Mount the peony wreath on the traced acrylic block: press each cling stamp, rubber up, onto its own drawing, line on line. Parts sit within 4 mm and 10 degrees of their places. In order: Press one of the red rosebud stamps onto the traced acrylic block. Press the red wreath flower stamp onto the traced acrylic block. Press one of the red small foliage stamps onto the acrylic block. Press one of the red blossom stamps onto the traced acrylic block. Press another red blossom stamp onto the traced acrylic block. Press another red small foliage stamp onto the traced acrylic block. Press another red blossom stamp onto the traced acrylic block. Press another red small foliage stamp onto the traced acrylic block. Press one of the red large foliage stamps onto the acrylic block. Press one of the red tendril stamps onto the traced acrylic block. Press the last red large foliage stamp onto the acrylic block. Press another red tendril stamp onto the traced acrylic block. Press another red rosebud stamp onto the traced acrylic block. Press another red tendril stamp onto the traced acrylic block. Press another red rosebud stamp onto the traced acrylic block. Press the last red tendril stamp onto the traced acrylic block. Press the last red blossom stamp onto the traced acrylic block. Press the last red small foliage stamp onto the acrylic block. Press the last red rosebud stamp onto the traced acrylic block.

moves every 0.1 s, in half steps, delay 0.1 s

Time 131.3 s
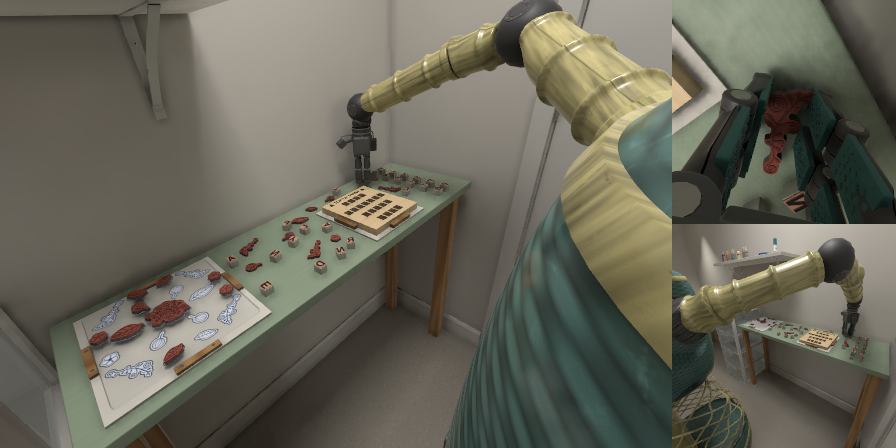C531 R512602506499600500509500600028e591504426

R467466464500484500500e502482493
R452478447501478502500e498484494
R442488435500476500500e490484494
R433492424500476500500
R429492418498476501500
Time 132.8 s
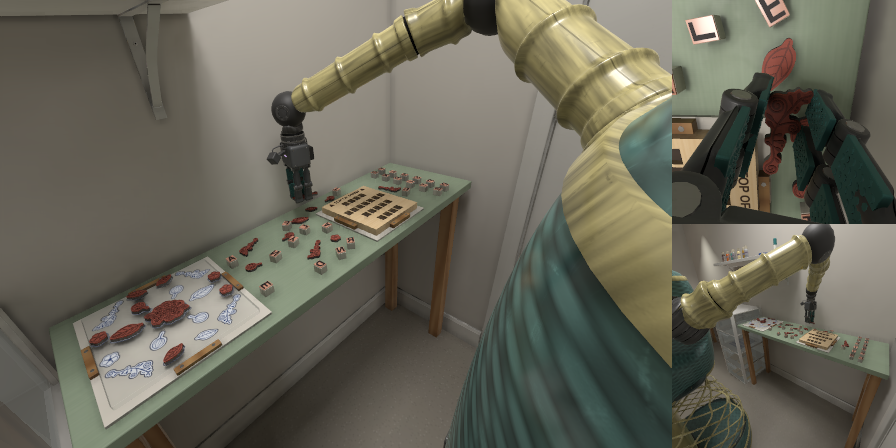C531 R460593448499600500446500584028e566490418

R427498419499474502500e447500490
R429498418499474502500e444500487
R428498416498476501500e439500484
R428500416500476500500e437502483
R429500418501476502500
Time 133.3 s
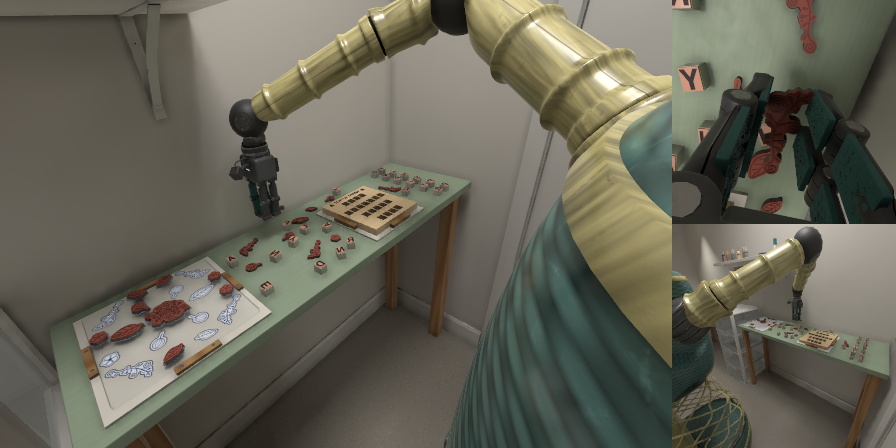C531 R440593426499600498427500569028e549490414

R429502418499474502500
R427502419498474501500e433508477
R427502417498476501500e431512476
R428504416498476501500e432512472
R429504418501476502500e431512470
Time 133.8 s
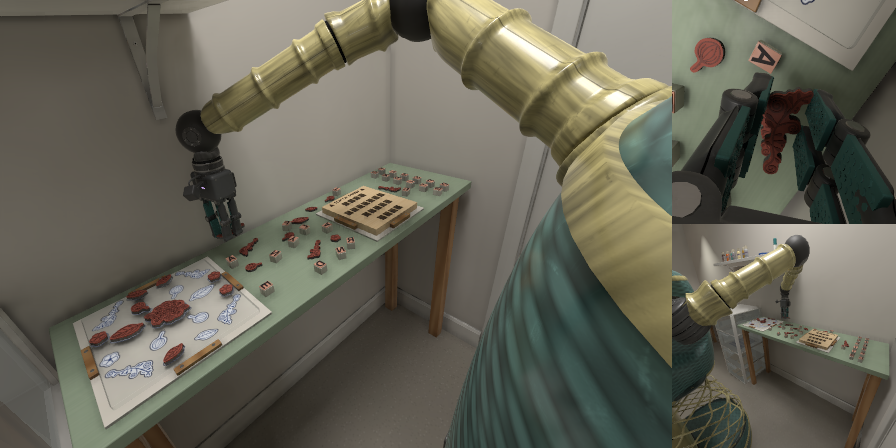C531 R420594403499600497413501550028e530492407

R428504416501476502500e431514468
R428508416499474502500e430518466
R429506418498474501500e431520461
R429506418498476501500e430522459
R428506416501476502500e430524458
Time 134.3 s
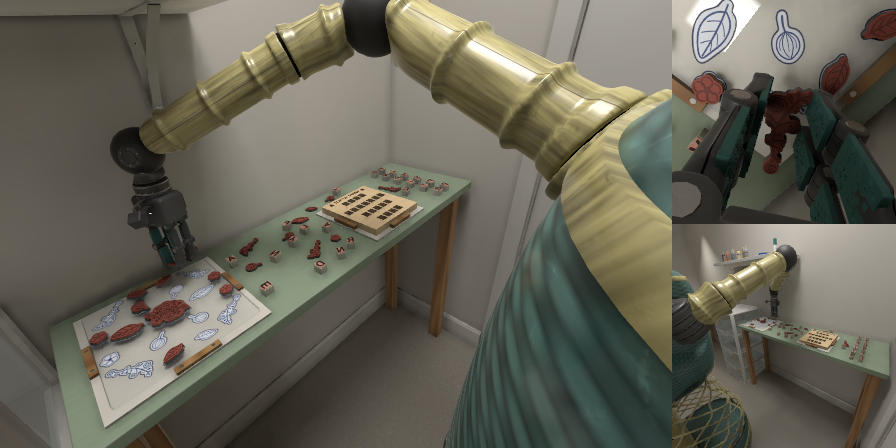C531 R400595381500600497404501527028e510497397

R429506418501476502500
R434508423498476501500
R441506430498476501500
R450506441501476502500e454526463
R460502453501478502500
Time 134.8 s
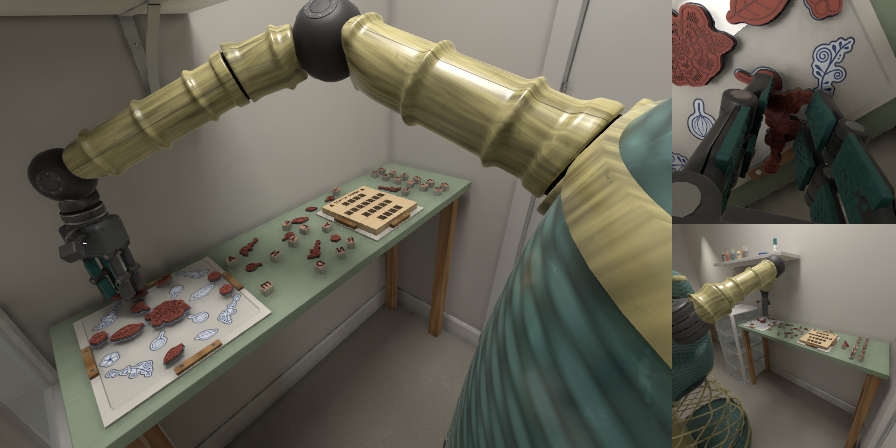C531 R382597360501600496400501504028e493504384

R473502470499484502500
R484502482499490502500
R493500491
hold
hold
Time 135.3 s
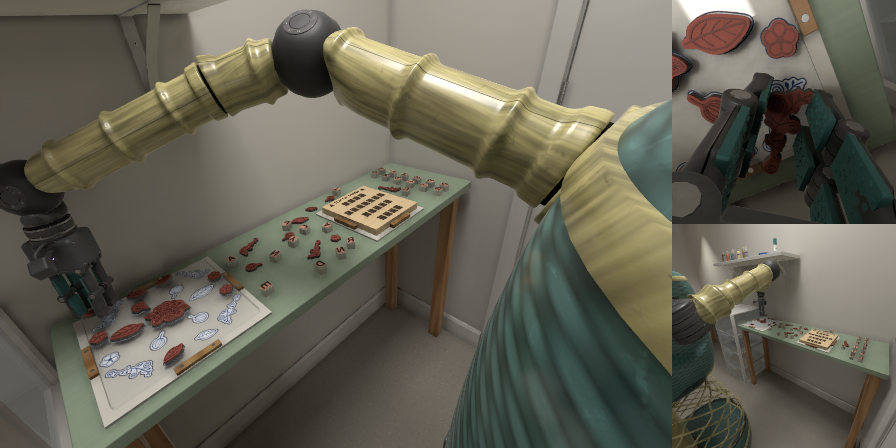C531 R377597354500600496400500493028e489506381

hold
hold
hold
R502500501
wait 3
R500512500
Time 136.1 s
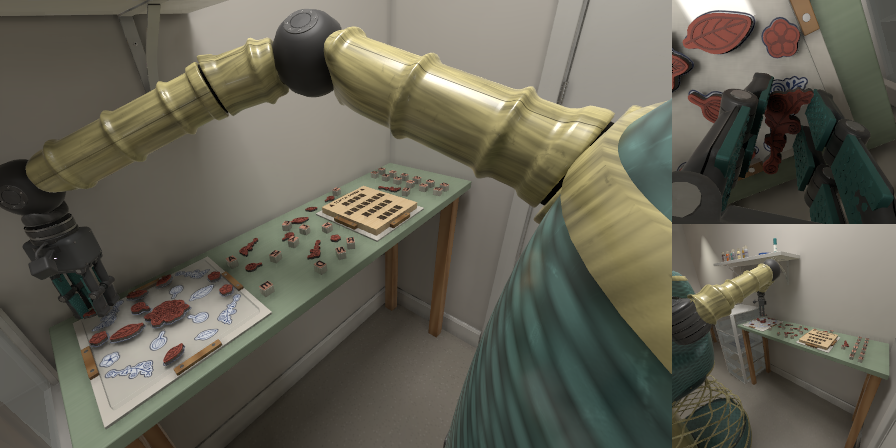C531 R377598354500600496400500494028e490506382

R501524502
R501530502
R500526500
R500520500
R500514500
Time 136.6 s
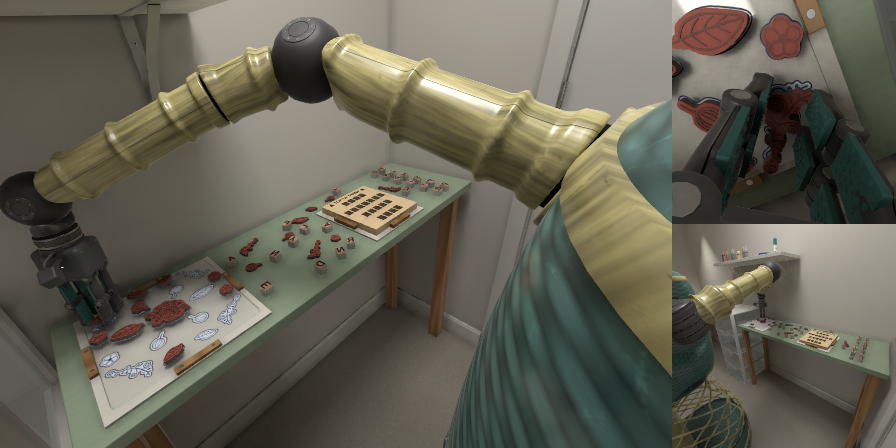C531 R377604354500600496400500494028e488509382

R500512500
R501510498
R501508498
R500502500499498498511
hold
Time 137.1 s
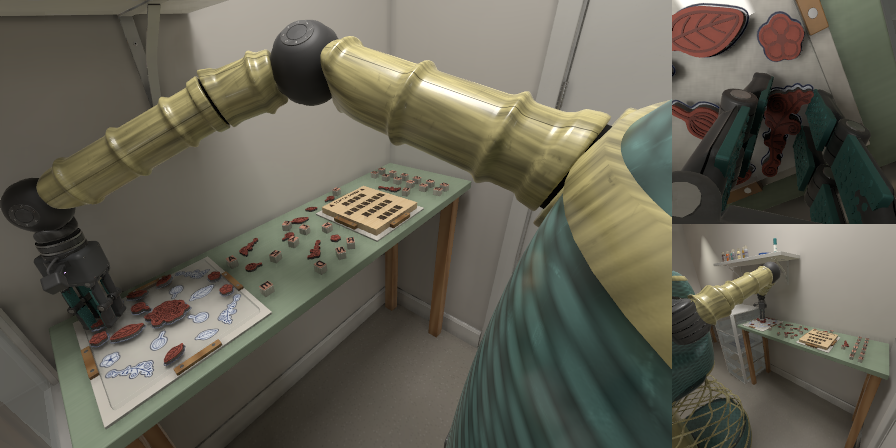C531 R377605354500600496400499494028e488509381

R500500500500500500500
hold
hold
hold
R500486500e504500505
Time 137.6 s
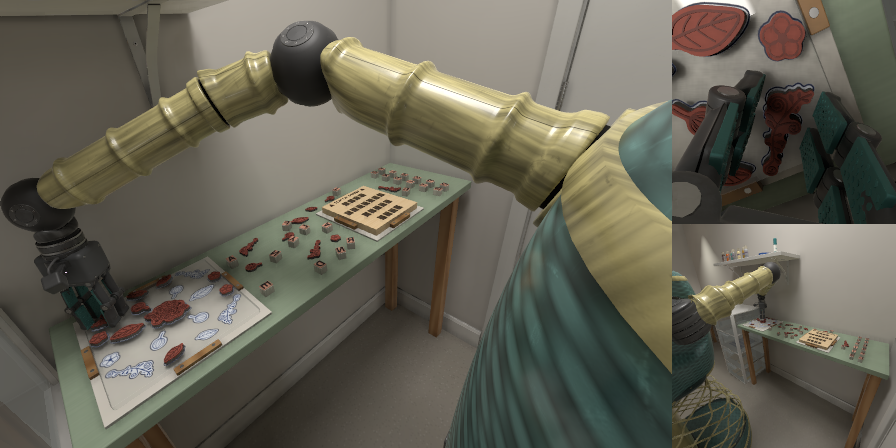C531 R377605354500600496400500493040e488509381

R502472501
R509462508500506500500
R516462518500512500500
R531472535500518500500
R543486550500522500500
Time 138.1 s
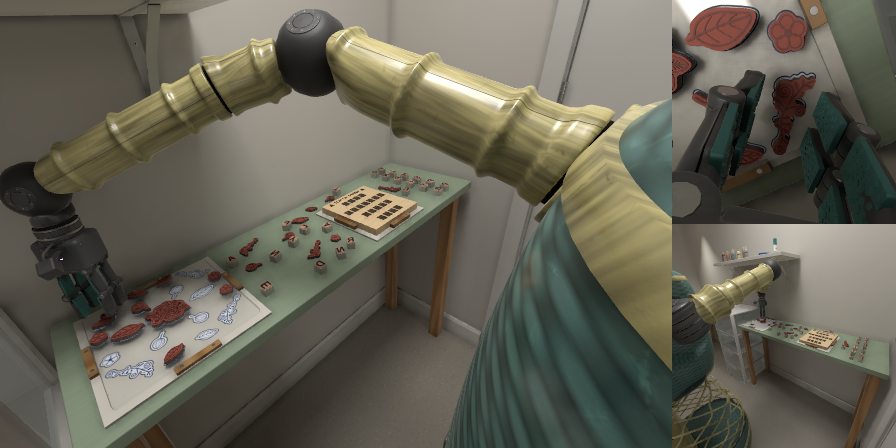C531 R380597357500600496400500499040e493503385

R555490563502526499500e554476543
R563488569501526498500
R569490576499526498500
R573490581500526500500
R573490583502526499500e573476544
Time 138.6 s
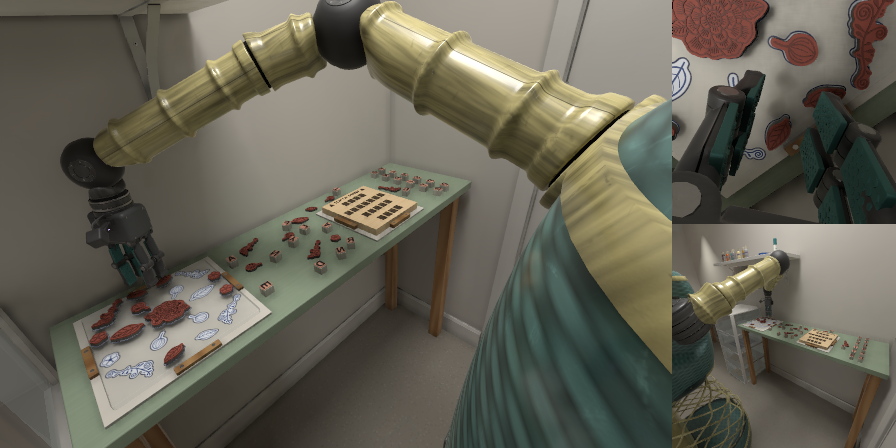C531 R396594376499600497403499524040e511495397

R573492581501526498500e572482542
R573496581501526498500e571482538
R573496581501524498500e570484534
R573496583501524498500e569486532
R573500583499526498500e569488530
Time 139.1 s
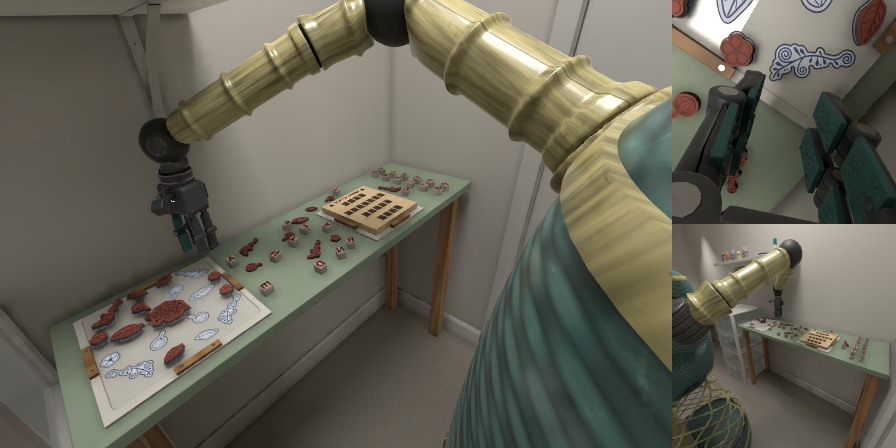C531 R417593398499600498411500546040e531491407

R573502583502526499500e570490528
R575502581502526499500e568496526
R573504581501526498500e565498523
R573506581501526498500e562498522
R573508581501526498500e562500520
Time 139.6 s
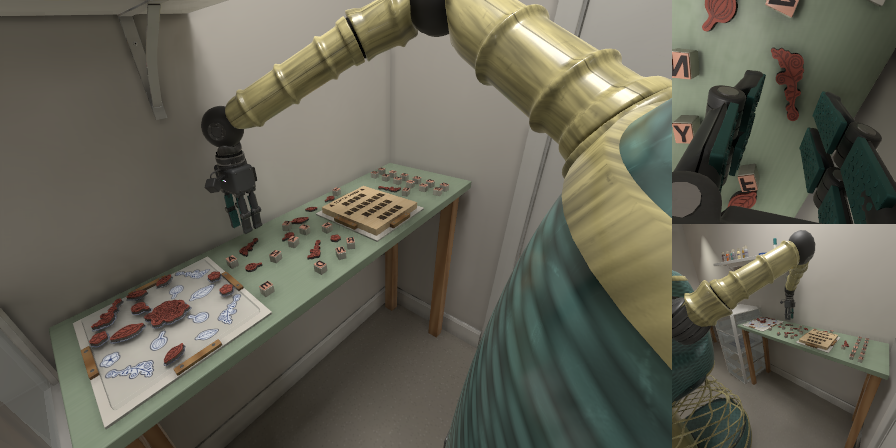C531 R438594421499600499426500567040e550490414

R572508579501526498500e559504519
R569508576501526498500
R561508570502524499500
R552508558502522499500
R542506544501522498500
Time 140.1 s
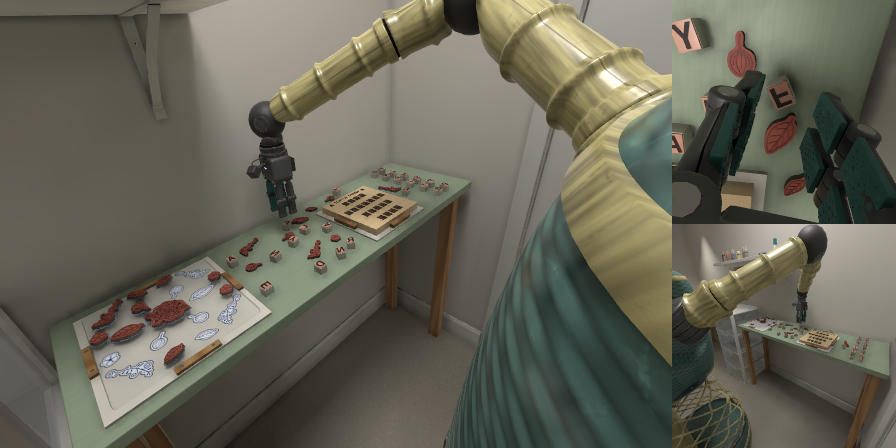C531 R456596442499600500444500583040e565490418

R527504530499516498500
R515502517500510500500e514506504
R507500509502506499500e507506504
hold
hold
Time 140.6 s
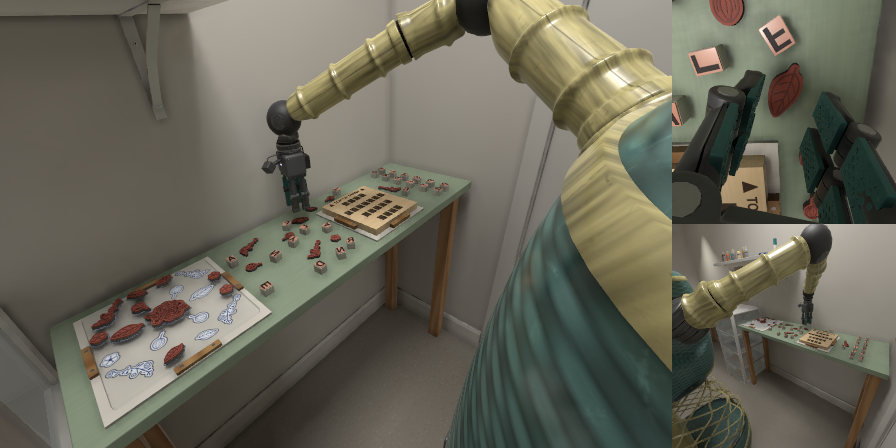C531 R462597448500600500454500589040e568491419

hold
hold
hold
R499514498
R502532499
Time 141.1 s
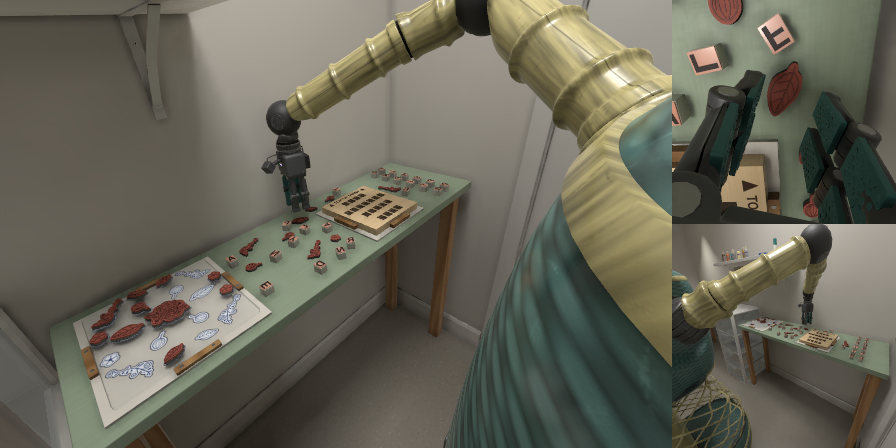C531 R462598448500600500454500589040e567491419

R502542499
R502542499500498500500
R502532499
R502522499500500500500
R499514498
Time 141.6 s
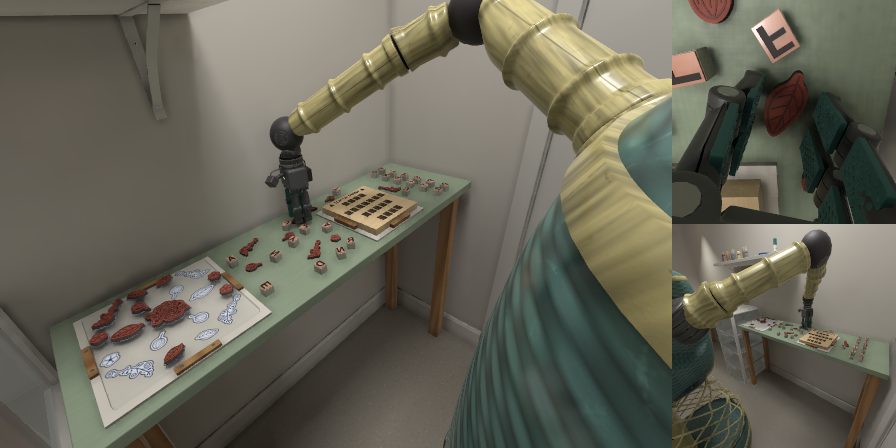C531 R462608448500600500453500588040e565495420

R499508498
hold
hold
R500498500500500500460
hold
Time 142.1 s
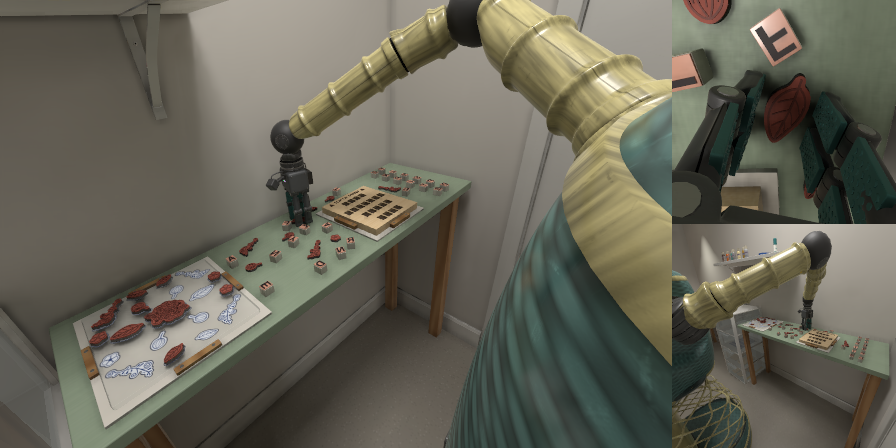C531 R462609448500600500453500588036e564495421

R499500498
hold
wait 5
R498500499
hold
hold
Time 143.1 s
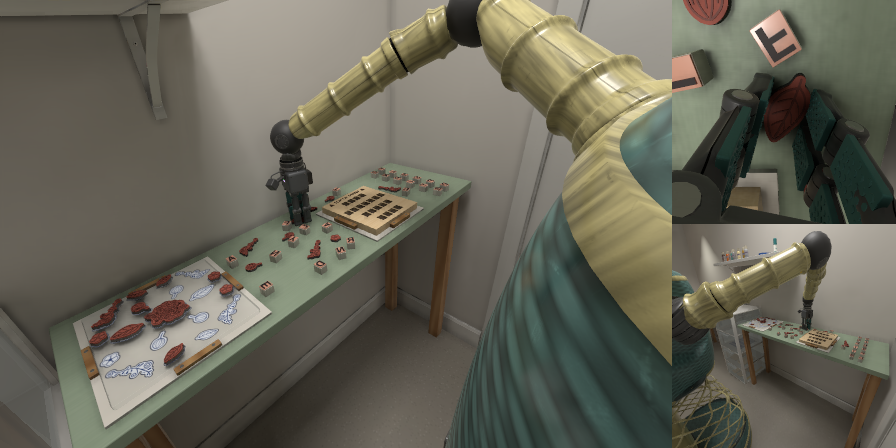C531 R462609448500600500453500588027e564496420

hold
R500486500
R499472498
R499458496e513486496
R496450493500496500500
R488456479500492500500
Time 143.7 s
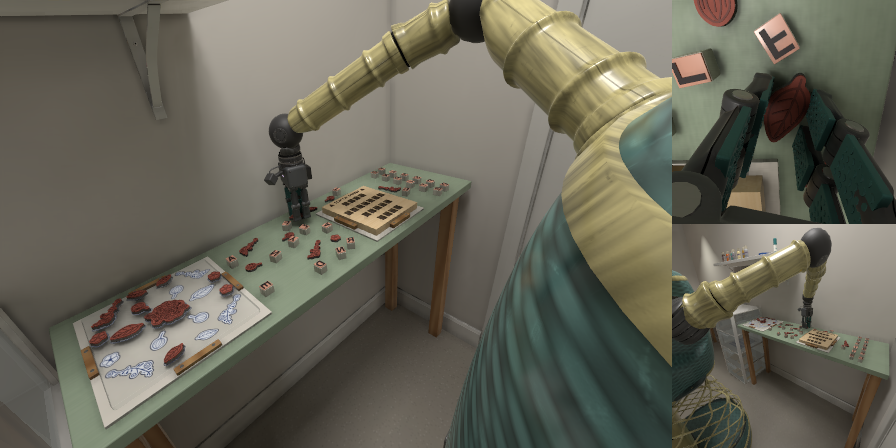C531 R462602448500600500453500588027e567492419

R478466460499490498500
R467478443501488498500
R459484430502486499500e469484486
R454490419500484500500e465488485
R453492416499484498500e458488483
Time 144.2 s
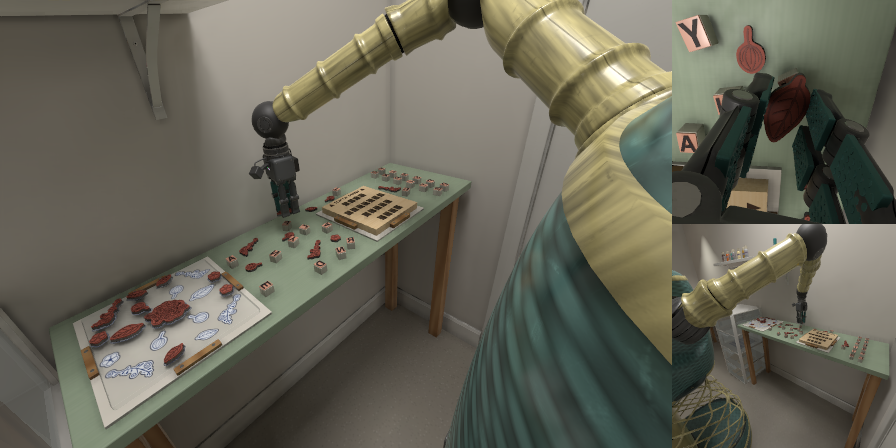C531 R454595434501600501443499582027e560487415

R450492412499484498500
R450494410500484500500
R450496412500484500500e450488477
R453500414500484500500e448494479
R451504414500484500500e446496478
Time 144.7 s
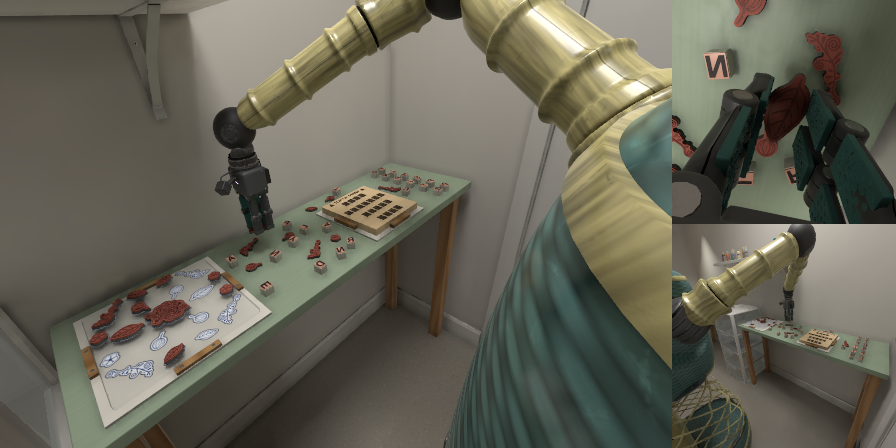C531 R440594410502600502431500573027e545483409

R450504412500484500500e442496473
R450504412500484500500e442498471
R453506414500484500500e442500471
R454510417500484500500e442504471
R458510425500484500500e446506472
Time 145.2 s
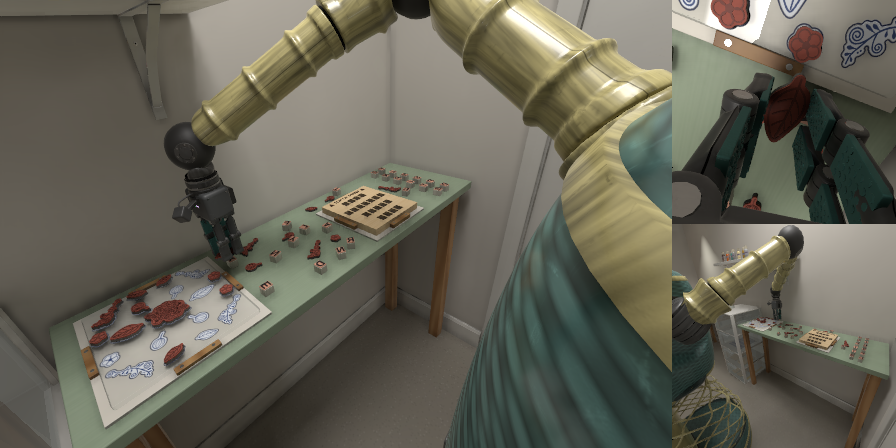C531 R427596386502600503421500561027e529483401

R466508439500486500500e456506477
R474506451500486500500e466504483
R482504468500490500500e476504488
R488502480500494500500e488504493
R495500491
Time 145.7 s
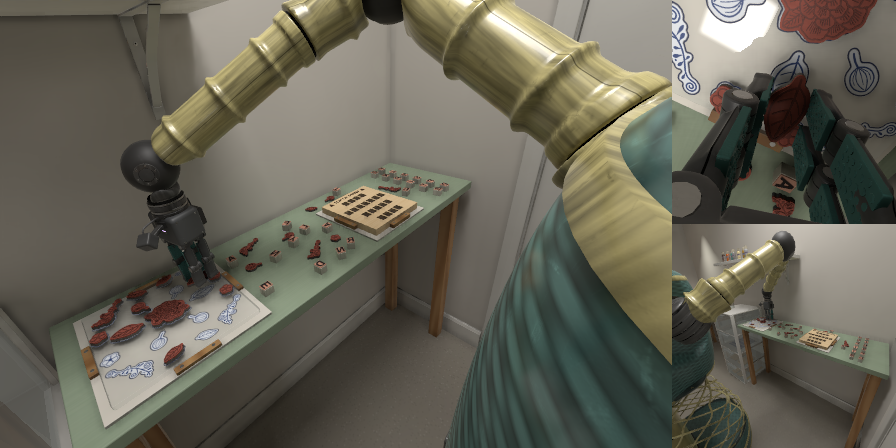C531 R419598373502600504414500551027e520484396

R499500496
hold
hold
R500512500
R502526499
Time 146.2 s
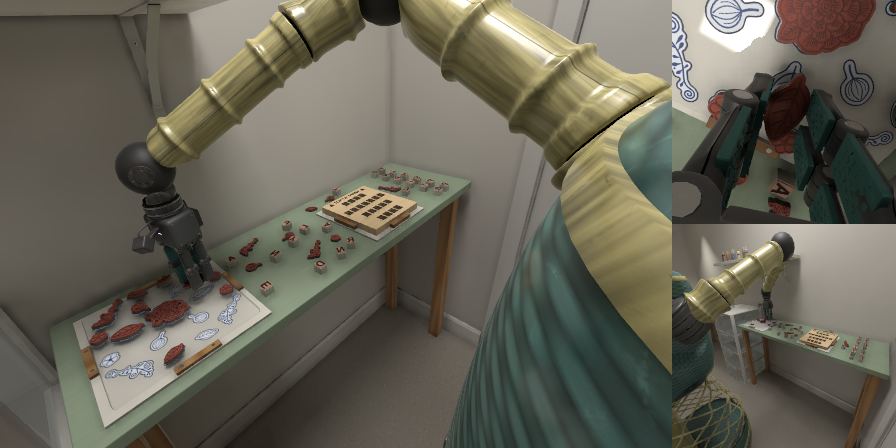C531 R419599372502600504414500551027e519484396

R502530499
R502524499
R500516500
R500514500
R500514500
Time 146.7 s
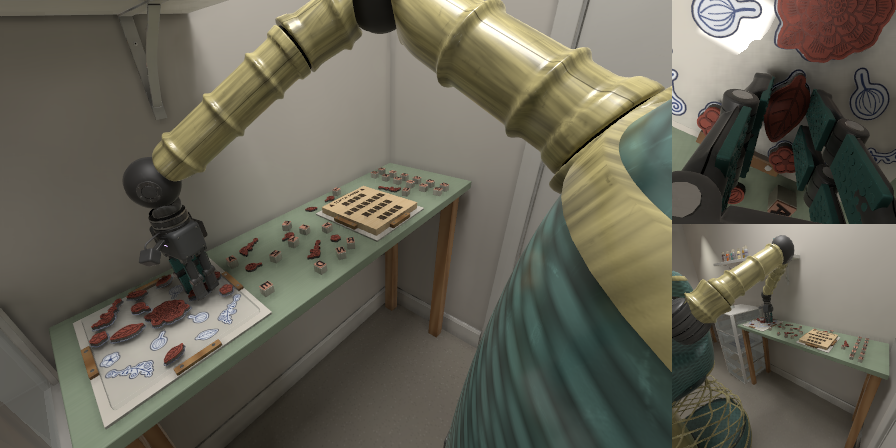C531 R419605372502600504414500551027e517487396

R500510500
R500506500
R500504500500500500511
R500502500
hold
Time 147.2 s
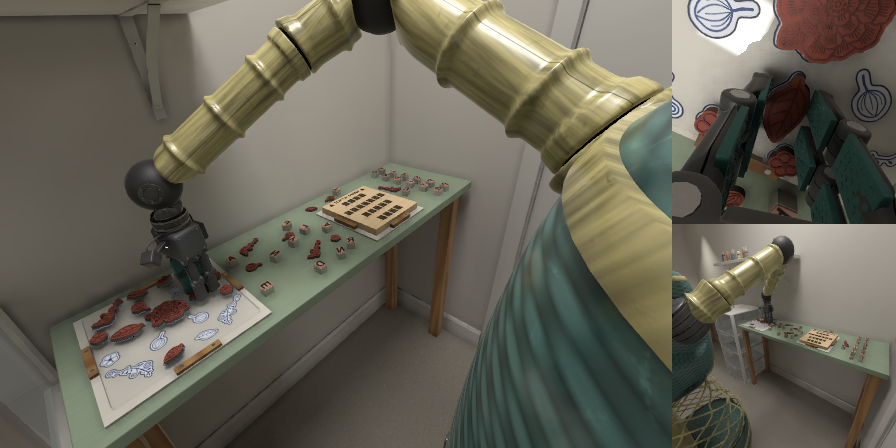C531 R419606372502600503414500551039e517487396

hold
hold
hold
R500486500
R502472501e511490503
R508462506500504500500e520484505
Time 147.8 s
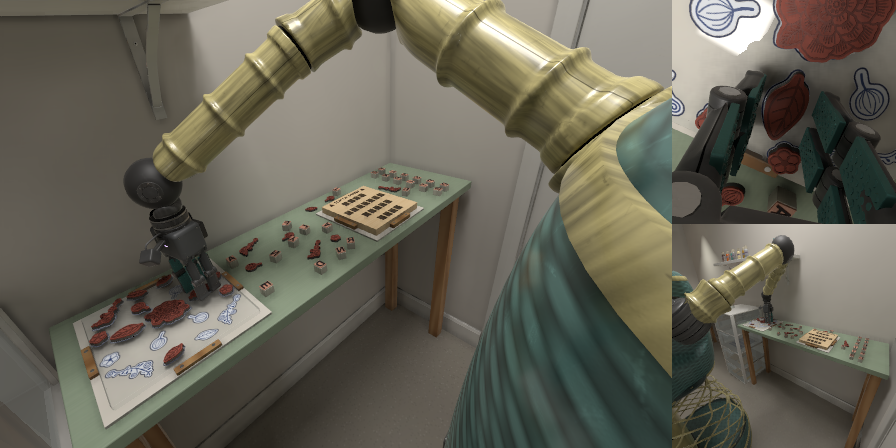C531 R419603372502600504414500551039e519486396

R517462516500510500503e526480505
R530474531500516500500e536482511
R544488546500520500500e545486518
R556494557500522500500e557486525
R564492565500524500500e566486529
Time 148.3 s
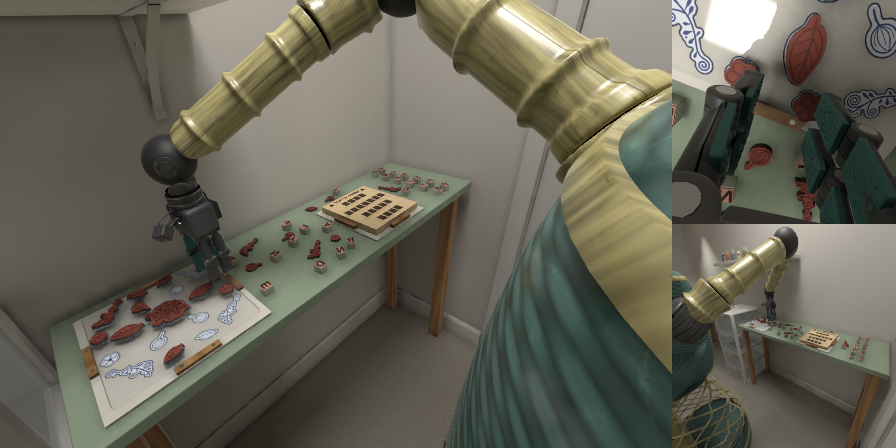C531 R429597382502600503423499564042e530481400

R570492572500524500500e573488529
R571490575500524500500e576490526
R573492575499524498500e578492526
R573492575499524498500
R575494574500522500500
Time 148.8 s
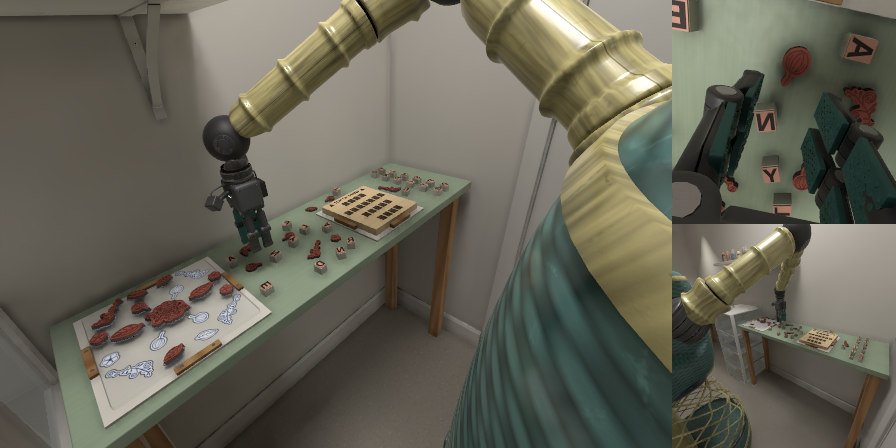C531 R449594402502600502440500580042e551478408

R573494575500522500500e578498519
R573494575500524500500e576504520
R574496577500524500500e575504516
R573496575500522500500e572504513
R573496575499524498500e570506511
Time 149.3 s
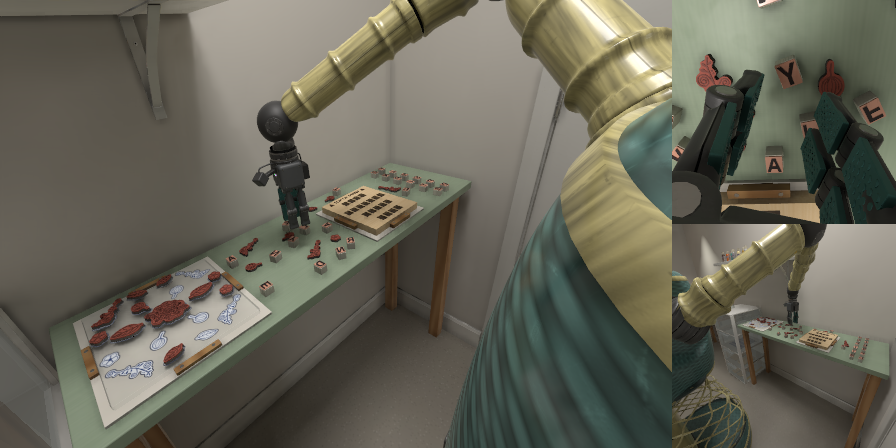C531 R469593423501600501458500591042e573479413

R573498575501524498500e567508510
R573500575502522499500e567510508
R573500573500522500500e564510507
R573500573500524500500e562512505
R571502575502524499500e559514504
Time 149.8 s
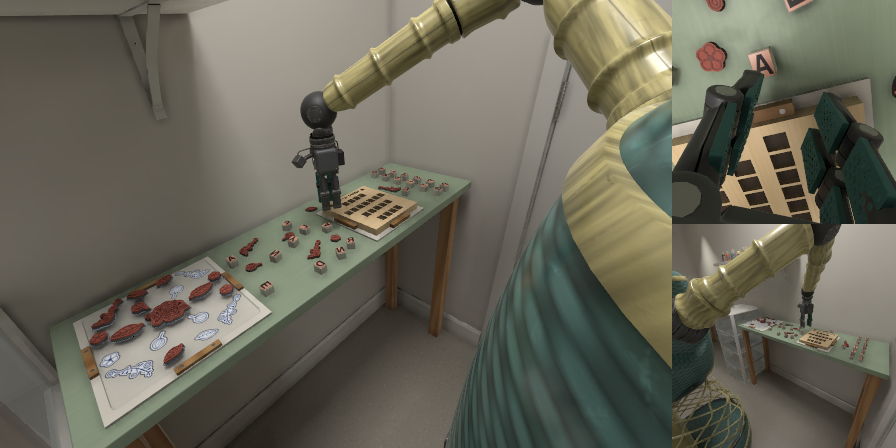C531 R490593444501600500480500598042e592482415

R573502575502524499500e555516505
R573502575500524500500e553516504
R573504575500522500500e551518502
R573506575502522499500e546520501
R573506575502524499500e542520503
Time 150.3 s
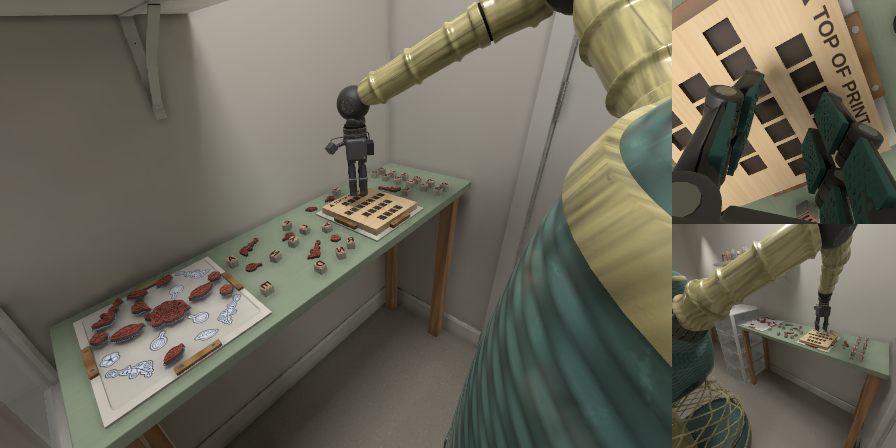C531 R510595465500600500502500600042e608487416

R573506573502524499500e540520503
R571506573502524499500e536520502
R568506570502524499500e530520502
R562506564502522499500e523518502
R552506552502520499500e517514501
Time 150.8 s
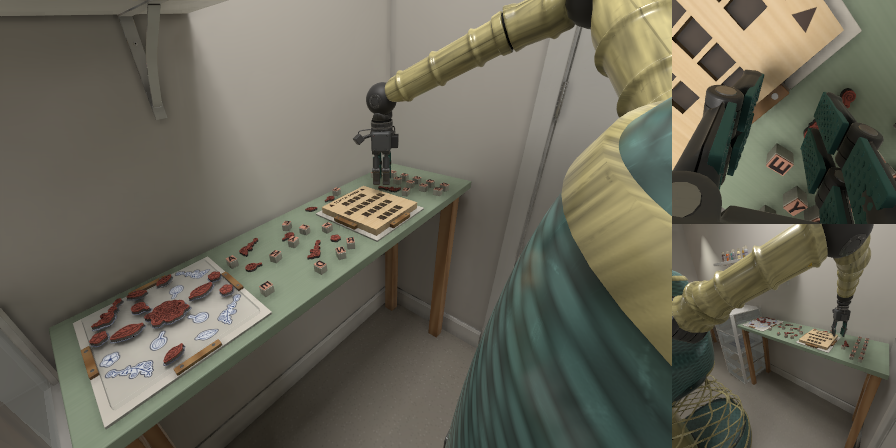C531 R530597484500600500525500597042e617493417

R540502539500518500500e513510501
R526500526500516500500e507506502
R515500517502510499500e502502501
R506500507501504498500e498500501
hold
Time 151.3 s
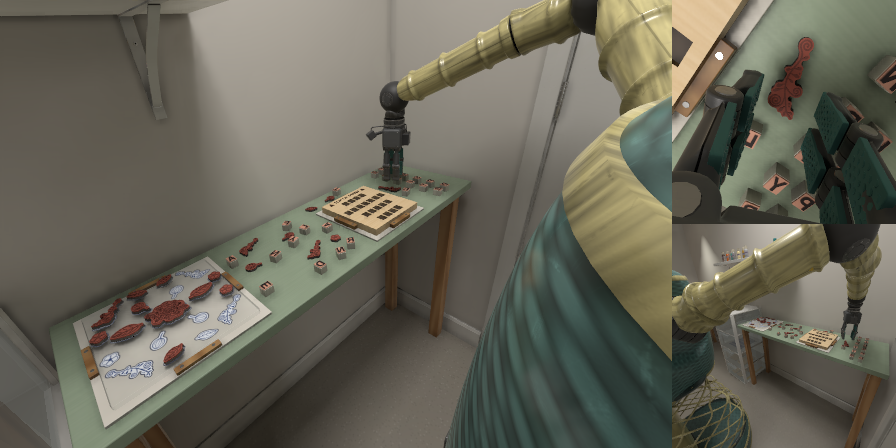C531 R537597491500600500536500593042e619495417

hold
R499498498
hold
hold
R499514498500502500500
R499532498
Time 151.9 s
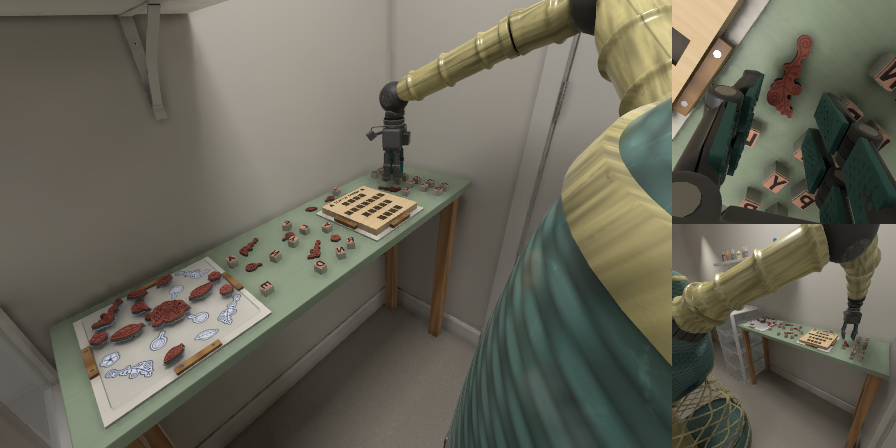C531 R537598491500600500537500593042e619495417

R498542501500502500500
R498540501
R499530498
R499520498
R499512498
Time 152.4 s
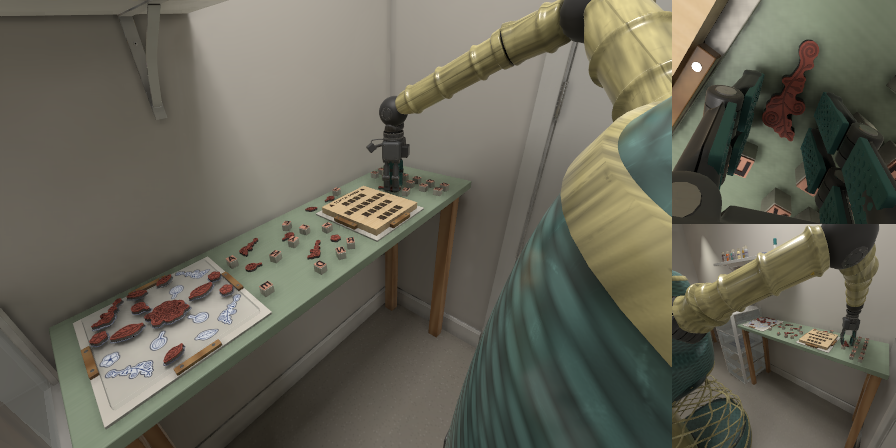C531 R536608492500600500537500593042e616498419

R499508498
hold
hold
R500498500501502502460
R500498500500502500460
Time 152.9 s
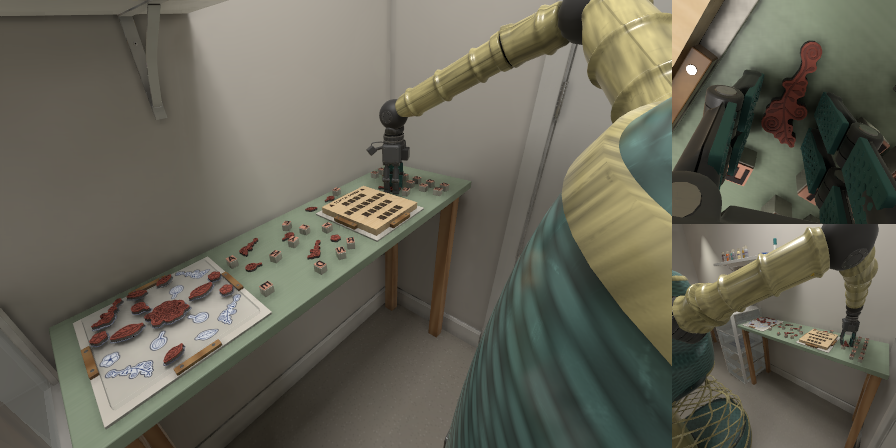C531 R536609492500600500538500593042e616499419

R499498498500500500460
R498498499500500500470
hold
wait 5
R499496498
hold
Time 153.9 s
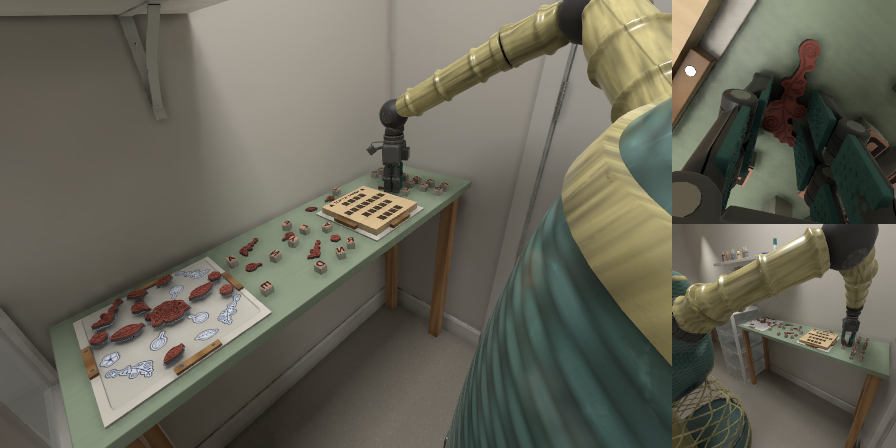C531 R536609492500600500538500592028e616499419

hold
hold
R499486498e508500498
R499470498e511494495
R497456497500498500500e510486491
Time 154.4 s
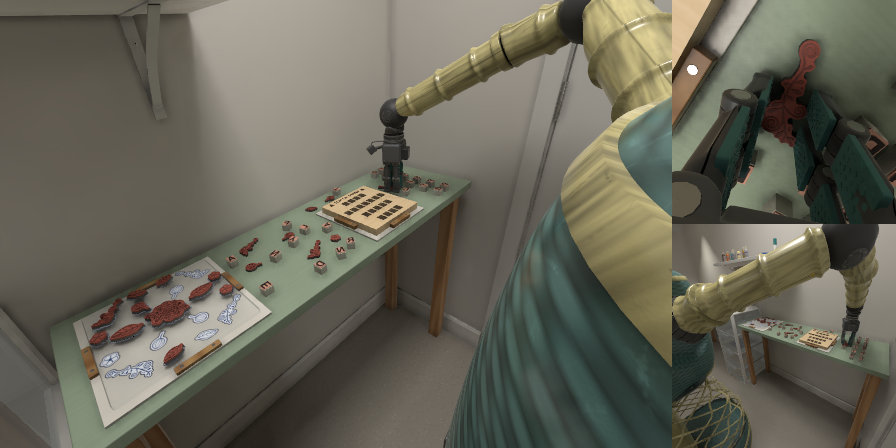C531 R536607492500600500538500592028e618498419

R492450494e506482490
R479456483500498500500e495478491
R464466469499496498500e486478494
R446478455499494498500
R435488446
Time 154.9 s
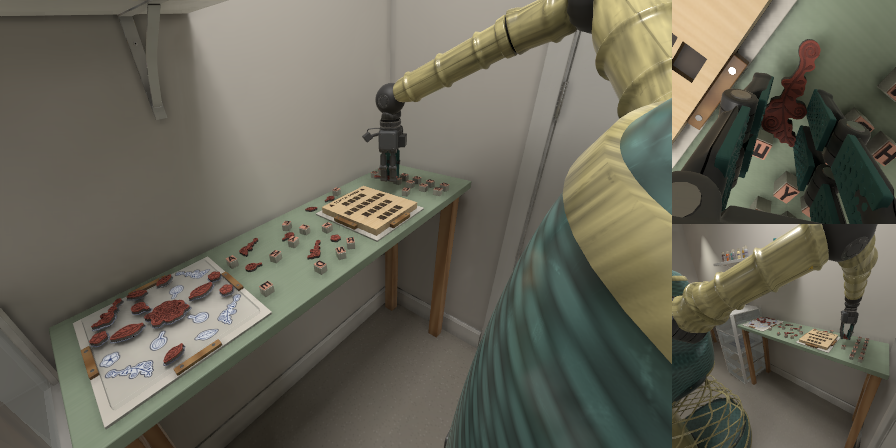C531 R531596487500600500536500593028e615492417

R424492436500494500500e458474497
R418490432500494500500e454476499
R418490432500494500500e449476496
R418492432500494500500e445476495
R418492430498494501500e443478495
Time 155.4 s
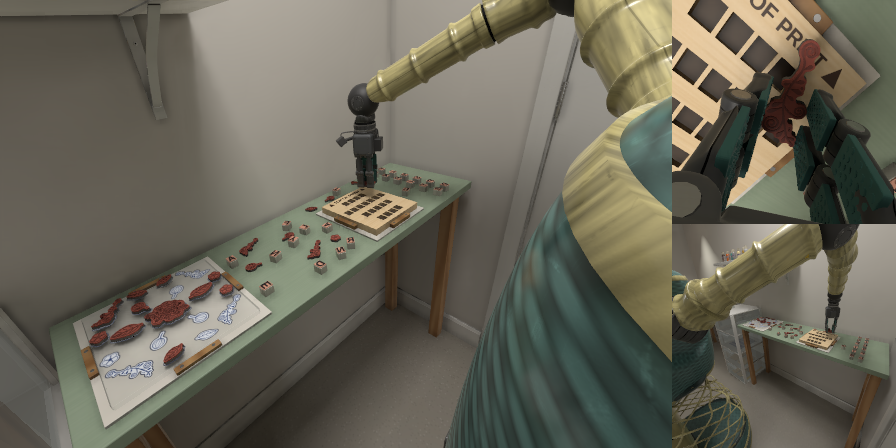C531 R509594469501600500530499595028e601485416

R418492430498494501500e439480497
R416494432500494500500e438482495
R416496432500494500500e436484493
R418496432498494501500e433484490
R418496432498494501500e432484488
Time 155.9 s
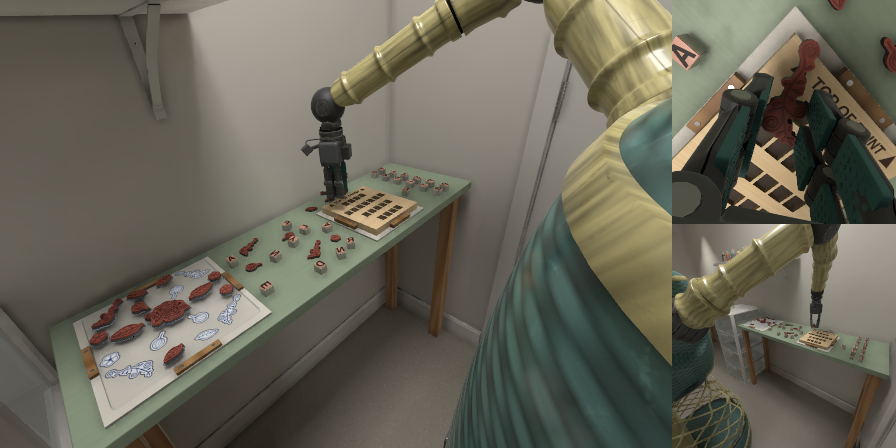C531 R486593450502600500525499597028e583479414

R418496432500494500500e430488489
R418500430500496500500e428490487
R418502432500494500500e427492485
R418500432500494500500e427496483
R418502432498494501500
